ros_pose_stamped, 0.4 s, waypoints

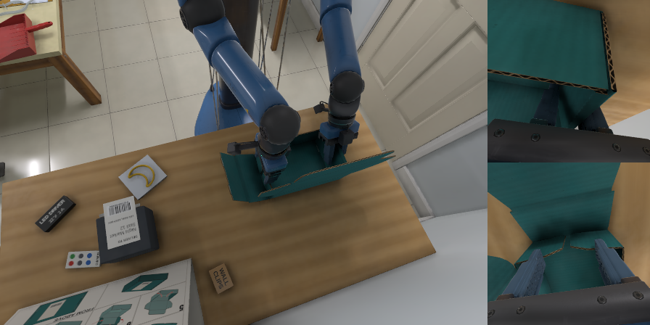R 527 -109 83, 2 0 -100, -100 2 -2, 72. L 544 116 37, 52 -1 -85, 2 100 0, 28. Base. Camera 712 -263 699, -32 15 -93, 29 95 6
right_pose: {position: {x: 0.5269, y: -0.1094, z: 0.0827}, orientation: {x: -0.702, y: 0.712, z: -0.006, w: 0.008}}
right_gripper: {position: 0.0719}
left_pose: {position: {x: 0.5444, y: 0.1158, z: 0.0370}, orientation: {x: 0.008, y: 0.963, z: -0.004, w: 0.271}}
left_gripper: {position: 0.0283}
base: {forward: 0.0000, left: 0.0000, turn_left: 0.000}

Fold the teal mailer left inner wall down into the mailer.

right_pose: {position: {x: 0.5280, y: -0.1104, z: 0.0669}, orientation: {x: -0.702, y: 0.712, z: 0.001, w: 0.001}}
right_gripper: {position: 0.0730}
left_pose: {position: {x: 0.5473, y: 0.1220, z: 0.0349}, orientation: {x: 0.008, y: 0.964, z: -0.003, w: 0.267}}
left_gripper: {position: 0.0001}
base: {forward: 0.0000, left: -0.0001, turn_left: 0.000}
